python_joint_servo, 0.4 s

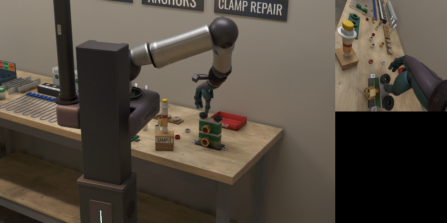R joints 75 70 56 100 150 -28 115, 496 -162 168, 0 0 -100, 71 70 0, 45, tips 15 17 124, 24 77 125, 6 77 125, -10 40 66, -21 39 60. Torso joints 843. Base. Camera -1503 -717 969, 88 31 -37, 34 -94 0
arm.servo_j([1.303, 1.219, 0.970, 1.744, 2.614, -0.488, 2.014])
arm.gripper.move(0.045)
arm.move_thumb(0.015, 0.017, 0.124)
arm.move_index(0.024, 0.077, 0.125)
arm.move_middle(0.006, 0.077, 0.125)
arm.move_ring(-0.010, 0.040, 0.066)
arm.move_little(-0.021, 0.039, 0.060)
torso.move(0.843)
base.move(0.000, 0.000, 0.000)

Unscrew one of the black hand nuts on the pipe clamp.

arm.servo_j([1.317, 1.308, 0.982, 1.724, 2.485, -0.484, 2.070])
arm.gripper.move(0.046)
arm.move_thumb(0.015, 0.016, 0.124)
arm.move_index(0.024, 0.078, 0.125)
